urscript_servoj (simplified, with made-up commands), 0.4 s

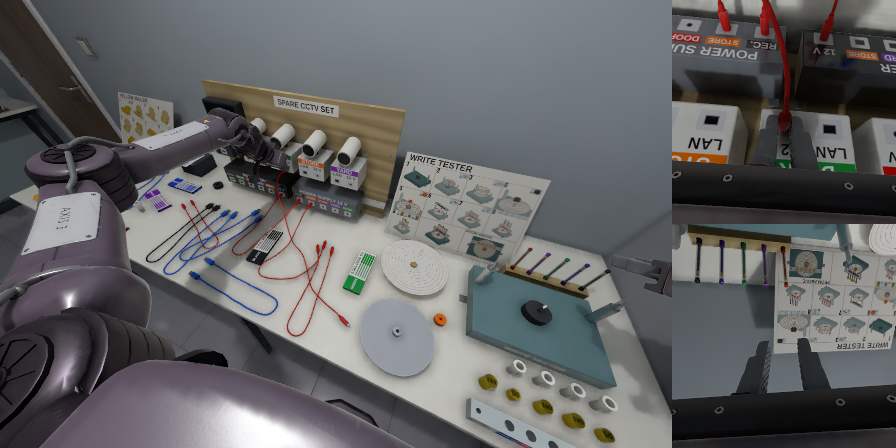R joints 43 96 -37 118 -42 -4 101, 555 -360 315, 76 20 -61, -26 97 0, 26. L joints 97 62 -105 65 -43 2 97, 700 491 211, 64 1 -77, -1 100 0, 11. Torso joints 747. Base. Head 24 46. Camera 129 33 659, 63 28 -72, 41 -91 0
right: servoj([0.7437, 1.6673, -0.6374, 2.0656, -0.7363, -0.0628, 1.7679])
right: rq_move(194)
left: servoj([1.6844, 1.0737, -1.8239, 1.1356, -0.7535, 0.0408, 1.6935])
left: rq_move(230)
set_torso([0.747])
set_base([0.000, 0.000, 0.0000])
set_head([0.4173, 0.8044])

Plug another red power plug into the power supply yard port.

right: servoj([0.7446, 1.6760, -0.6398, 2.0714, -0.7309, -0.0603, 1.7717])
left: servoj([1.6851, 1.0790, -1.8225, 1.1444, -0.7504, 0.0364, 1.6925])
left: rq_move(197)
